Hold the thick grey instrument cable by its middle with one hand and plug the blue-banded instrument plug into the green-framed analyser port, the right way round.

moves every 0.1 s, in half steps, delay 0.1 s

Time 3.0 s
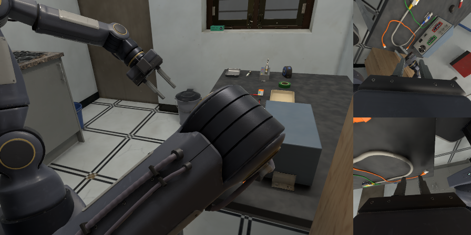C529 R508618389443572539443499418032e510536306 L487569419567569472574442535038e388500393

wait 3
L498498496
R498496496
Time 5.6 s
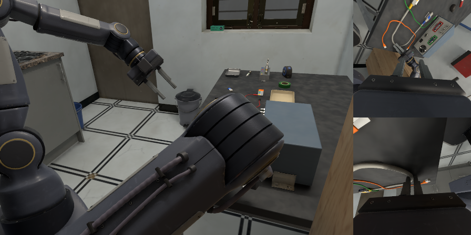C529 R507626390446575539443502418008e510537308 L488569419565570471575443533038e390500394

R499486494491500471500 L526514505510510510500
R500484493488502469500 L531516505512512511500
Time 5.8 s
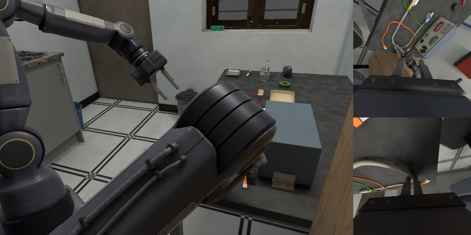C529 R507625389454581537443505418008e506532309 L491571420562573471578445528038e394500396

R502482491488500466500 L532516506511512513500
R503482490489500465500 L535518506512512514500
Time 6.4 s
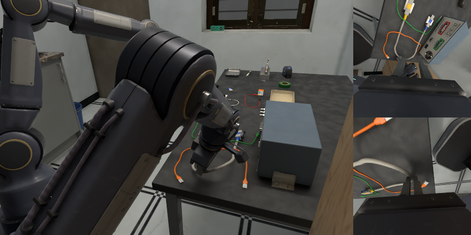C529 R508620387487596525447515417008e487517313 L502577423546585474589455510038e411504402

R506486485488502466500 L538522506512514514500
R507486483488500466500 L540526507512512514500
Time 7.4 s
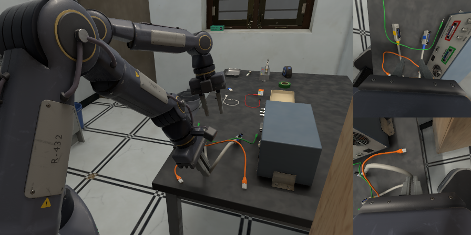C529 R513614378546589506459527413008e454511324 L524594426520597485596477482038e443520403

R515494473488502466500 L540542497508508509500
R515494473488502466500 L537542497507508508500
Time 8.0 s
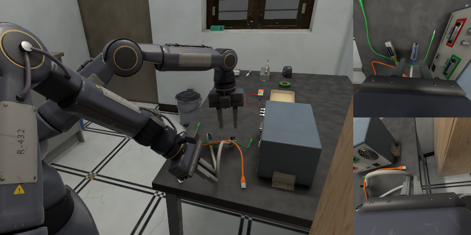C529 R517613370574567495469528409008e429521336 L536608426510599491595488473038e460537401

R502498491498500493500
L500500497
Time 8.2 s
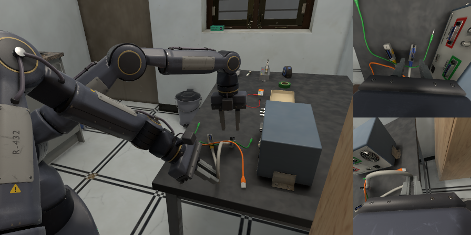C529 R518613369577564495470528409008e427523336 L538609426509599491595489472038e461539401

R500498497
hold
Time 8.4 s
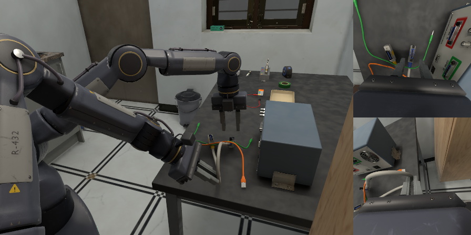C529 R518613369577563494471528409008e427523336 L538609426509599491595488472038e461539401

hold
hold
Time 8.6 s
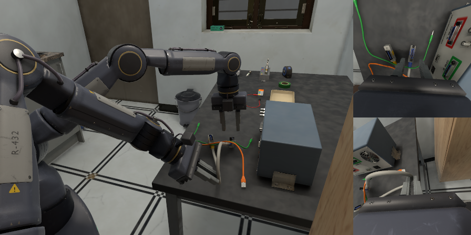C529 R518613369577563494470528409008e427523336 L538609426509599491595488472038e461539401

hold
hold
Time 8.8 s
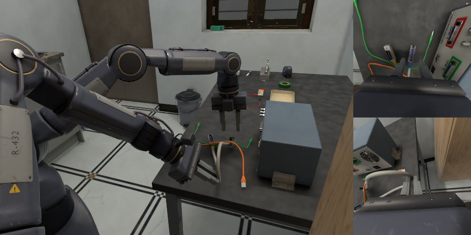C529 R518613369577563494470528409008e427523336 L538609426509599491595488472038e461538401

hold
hold
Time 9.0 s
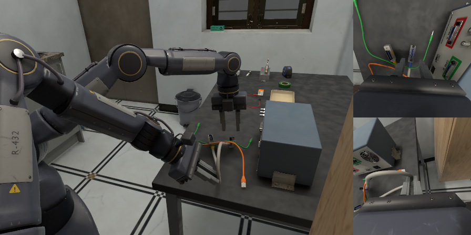C529 R518613369577563494470528409008e427523336 L538609426509599491595488472038e461538401

hold
L500508497502504501500
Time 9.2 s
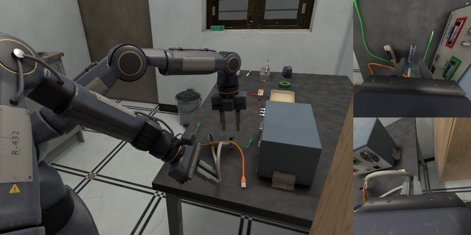C529 R518613369577563494470528409008e427523336 L538609426509599491595488472038e461538401

L501520498503510502500
L502532497504512501500
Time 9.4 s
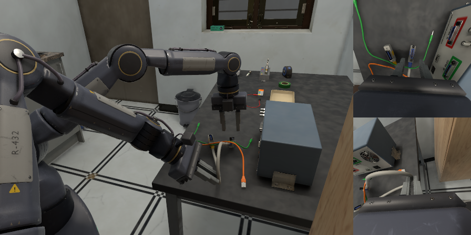C529 R518613369577563494470528409008e427523336 L538611426509599491595489470038e462540401

L502540497504514501500
L502538497
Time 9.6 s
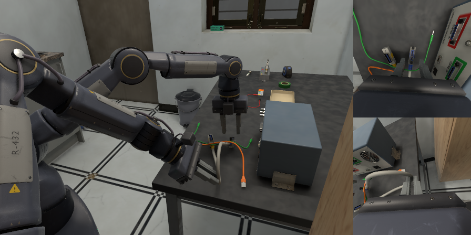C529 R518613369577563494470528409008e427523336 L538613426508599492594490466038e462541401

L502532497502504501500
L501528496
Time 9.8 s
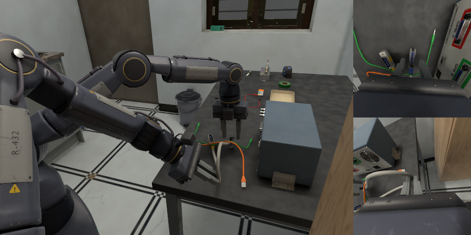C529 R518613369577563494470528409008e427523336 L539618426507599493592491462038e463543401

L501524496501500498462
L500518497
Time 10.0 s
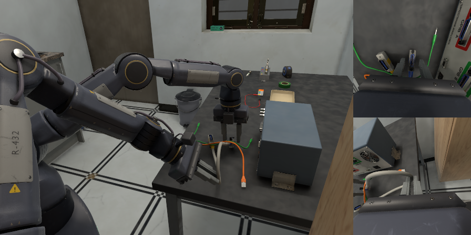C529 R518613369577563494470528409008e427523336 L539622426507600493592491462038e464545401

L498508496500500500500
hold
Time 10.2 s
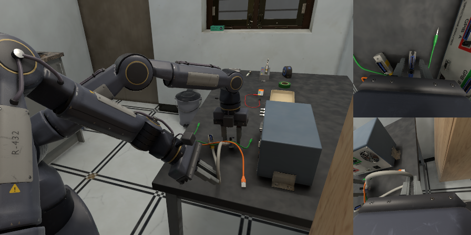C529 R518613369577563494470528409008e427523336 L539624426507599493592491462038e464545401

L500498497
hold
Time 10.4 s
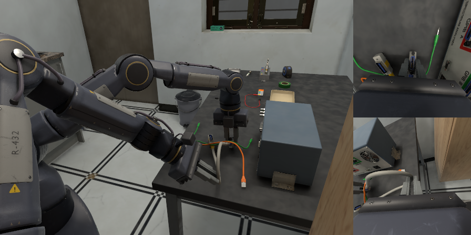C529 R518613369577563494470528409008e427523336 L539624426507600493592491462017e464545401

hold
hold
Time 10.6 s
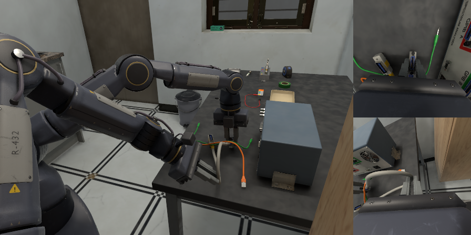C529 R518613369577563494470528409008e427523336 L539624426507600493592491462017e464545401

R501498498 L500494497500498497500
R504498498 L500488497499498492500
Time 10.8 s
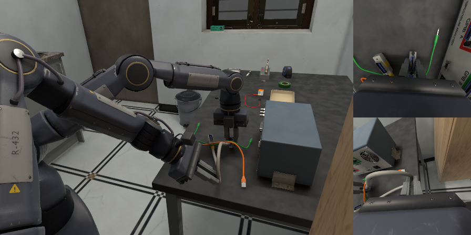C529 R518613369577563494470528409008e427523336 L539624426508599493592490462017e464545401

R508498496501502498500 L502480497499496484500
R510498493501504498500 L505472496498494479500
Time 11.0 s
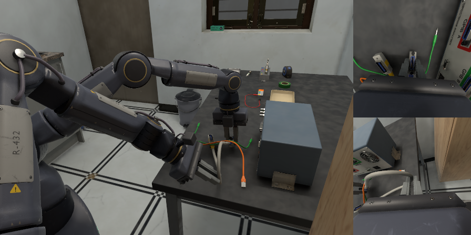C529 R519613369577563494470528409008e427523337 L539622426513599493592485464017e462541402

R513500492 L506468495497492473500
R518500493502502501500 L508466496495490469500
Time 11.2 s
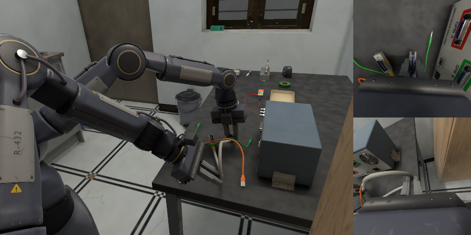C529 R520613368577563493469528409008e428523337 L540619425523597492591476466017e457536403

R518498493502504501500 L508468496496490468500
R518498493500504500500 L509470494496490465500
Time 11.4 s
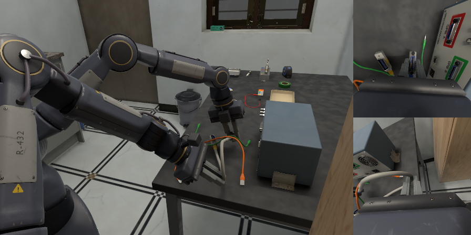C529 R523613368577563492467528410008e430523338 L541616425535593492589464470017e453531405

R518498493500504500500 L510476493496490465500
R519498491500504500500 L509478494496490465500
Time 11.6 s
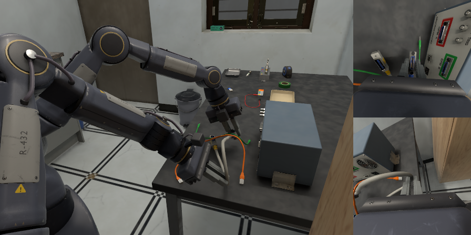C529 R524613367577563491466528410008e431523338 L542614425545589492585455474017e450528406

R519498491 L508478493496490468500
R516498492501502498500 L506478495496490468500
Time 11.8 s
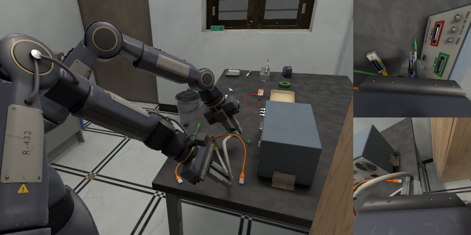C529 R526613367577563490465528411008e433524338 L543612425556583493580444477017e445526408

R518498493501504498500 L509478494496490465500
R518500493500504500500 L509480494496490465500
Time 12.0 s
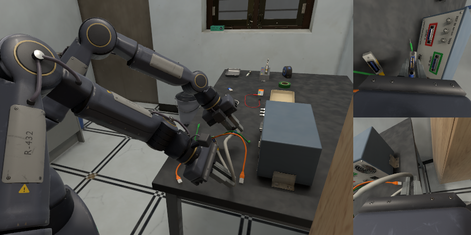C529 R529613366577563489464529411008e434524339 L544609424568573495571432482017e439525413

R519500491500504500500 L509482494496490465500
R518498493500504500500 L510486493496490465500
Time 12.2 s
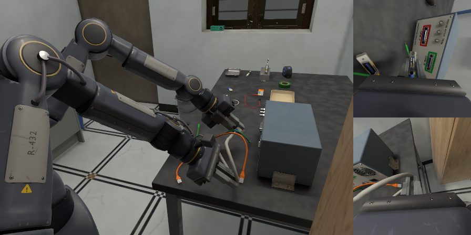C529 R531613365577563488462529412008e436525340 L546607424578563497562423486017e435527419

R518498493500504500500 L512488494496490465500
R518498493500504500500 L513488492495490466500
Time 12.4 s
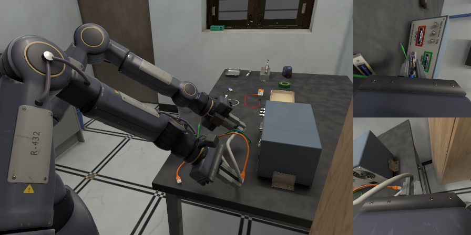C529 R532613365577563487461529412008e437525340 L546607423583555498555417488017e433530422

R518498493 L513490492498490466500
R517498490500504500500 L514490491496490465500
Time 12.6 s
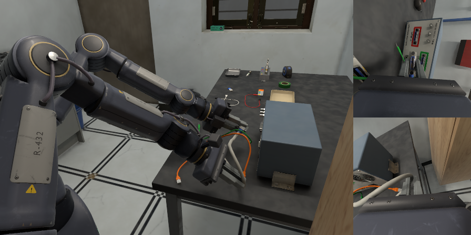C529 R535613364576563485460529413008e439525340 L548606423591542502542410492017e428542433

R516498492 L514488491496490465500
R518500493502504501500 L513488492496490465500
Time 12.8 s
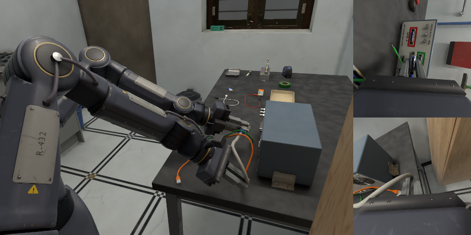C529 R537613363576563484459529414008e441525341 L550605422595530505530405495017e426553439

R515500493 L514490491496490465500e497610528
R514498495500502500500 L514490491496490468500e504602515
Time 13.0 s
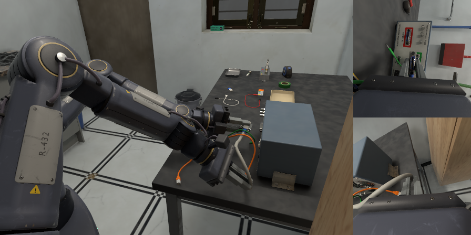C529 R538613363576563484457529414008e442525341 L551604422598518509518402498017e425565442

R508498496 L514492491497492473500
R505498496500502500500 L513494489498494479500
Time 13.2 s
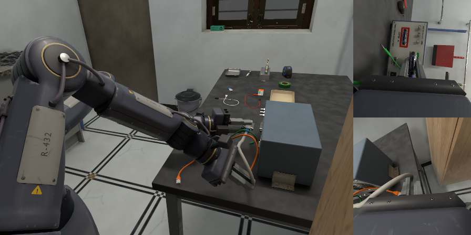C529 R540613363576563484457529415008e443526341 L553603422599508512508400499017e426574443

R502498497 L513494489499496484500
L509498492500498490500
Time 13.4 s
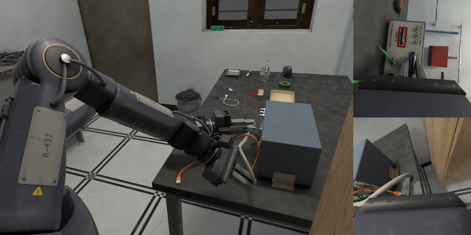C529 R540613362576563483457530415008e443526341 L554603421599503513503400500017e426577443

L503498492
hold
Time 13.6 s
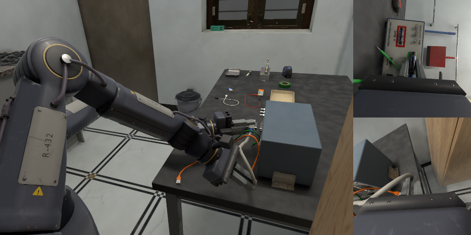C529 R540613362576563483457530415008e443526341 L555602421599500514500400500017e427581442

hold
hold
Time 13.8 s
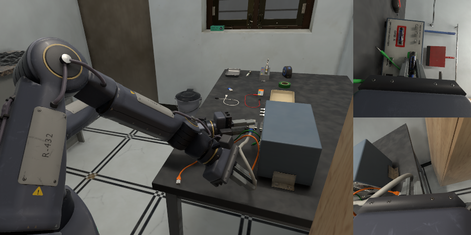C529 R540613362576563483457530415008e443526341 L555602421599500514500400500017e427581442

L501498496
hold
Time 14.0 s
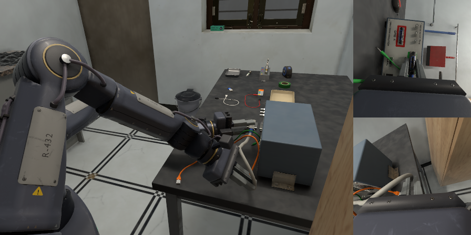C529 R540613362576563483457530415008e443526341 L555602421599501514501400500017e427581442

hold
hold
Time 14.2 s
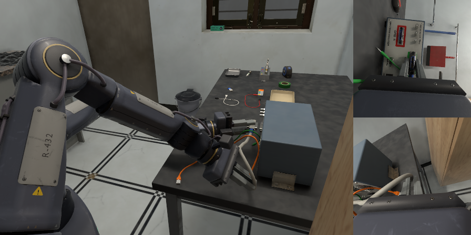C529 R540613362576563483457530415008e443526341 L555602421599501514501400500017e428581442

hold
L502498494500500497500
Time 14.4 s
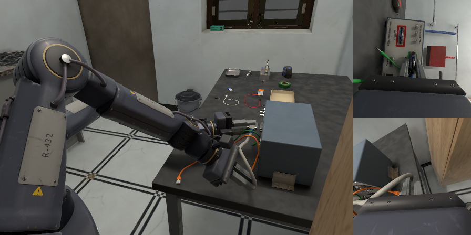C529 R540613362576563483457530415008e443526341 L555603421599501514501400500017e428581442

L503498492500498497500
L506498492
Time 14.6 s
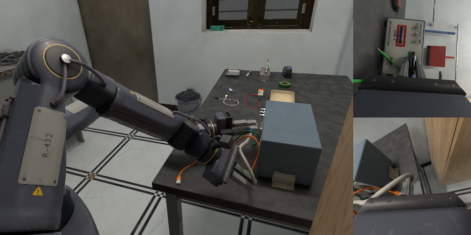C529 R540613362576563483457530415008e443526341 L556603420599500514500400500017e428582442

L506496492
L506496495
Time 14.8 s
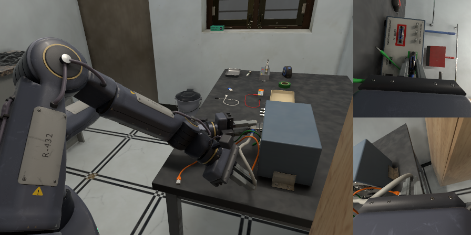C529 R540613362576563483457530415008e443526341 L556603420599500514500400500017e429582442

L506498495
L509498492
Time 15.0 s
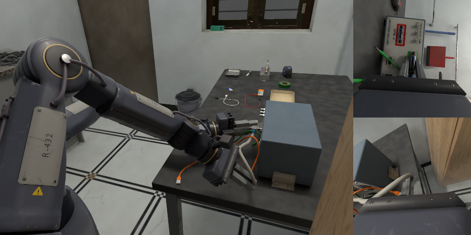C529 R540613362576563483456530415008e443526341 L557603420599500515500400500017e430582441

L512498491
L514498491
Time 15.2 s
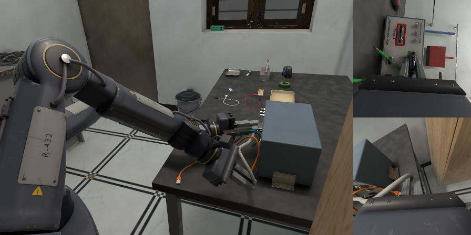C529 R540613362576563483456530415008e444526341 L557603420599500515500400500017e430582441

L517498490
L518498489
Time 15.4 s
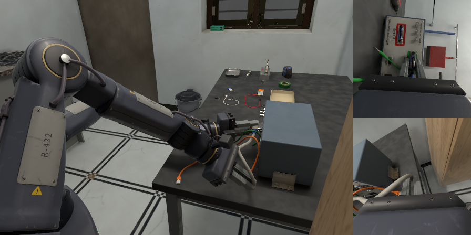C529 R540613362576563483456530415008e444526341 L557603420599500515500400500017e431582441

R500500500 L521498488
R501500498 L526498485
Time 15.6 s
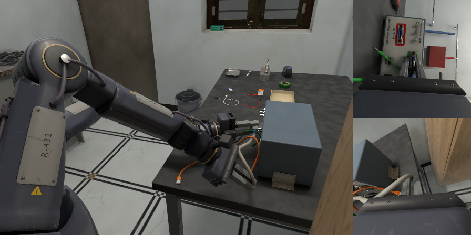C529 R540613363576563483456530415008e444526341 L558603419599500515500400500017e431582441

L528498486
L501498498500500500500
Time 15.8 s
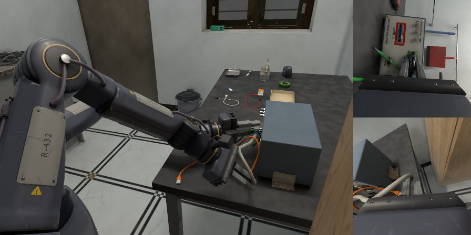C529 R540613363576563483456530415008e444526341 L558603419599500515499400500017e432582440

L501498496
R497498500 L500498497
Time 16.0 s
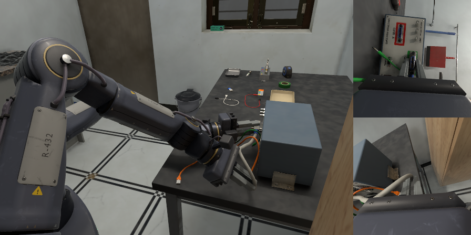C529 R541613362576563483456530415008e444526341 L558603419599500515500400500017e432582441

hold
R497498498 L502498494500502500500
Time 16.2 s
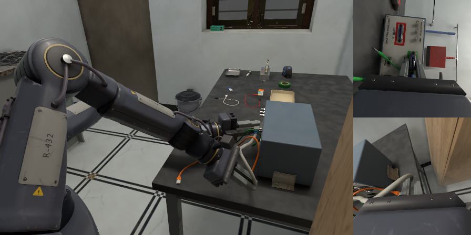C529 R540613362576563483456530415008e444526341 L558603419599500515500400500017e431582441

R498498499 L501498496
hold
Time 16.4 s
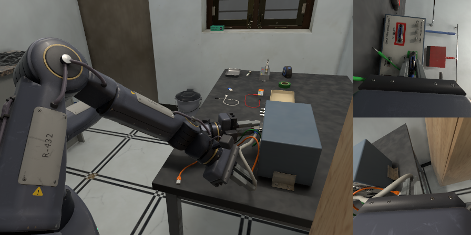C529 R540613362576563483456530415008e444526341 L558603419599500515500400500017e431582441

L501498496
L499498494
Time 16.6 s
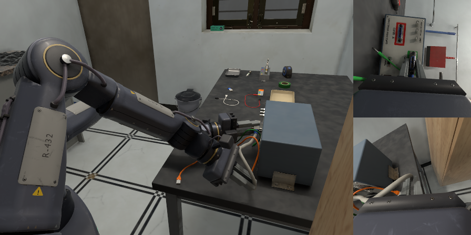C529 R540613362576563483456530415008e444526341 L558603419599500515500400500017e431582441

L495498496
hold
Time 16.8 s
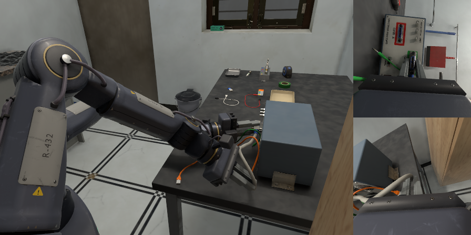C529 R540613362576563483456530415008e444526341 L558603419599500515500400500017e431582441

L494498498
hold
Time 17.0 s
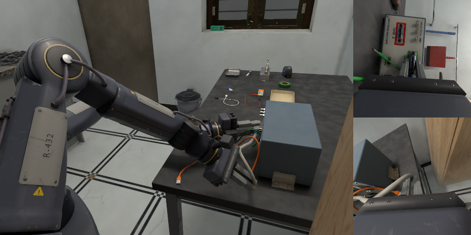C529 R540613362576563483456530415008e444526341 L558603419599500515500400500017e431582441

hold
L500498497500500500500
hold
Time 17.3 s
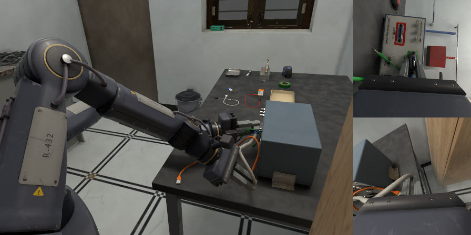C529 R540613362576563483456530415008e443526341 L558603419599500515500400500017e431582441

hold
L498498499
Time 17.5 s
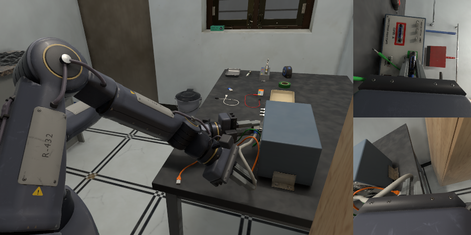C529 R540613362576563483456530415008e443526341 L558603419599500515500400500017e431582441

L497498498500500500528
hold
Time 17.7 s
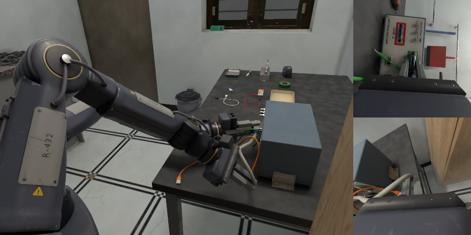C529 R540613362576563483456530415008e444526341 L558603419599500515500400500017e431582441

R502498497 L494498498
R509498494 L495498496500500497500
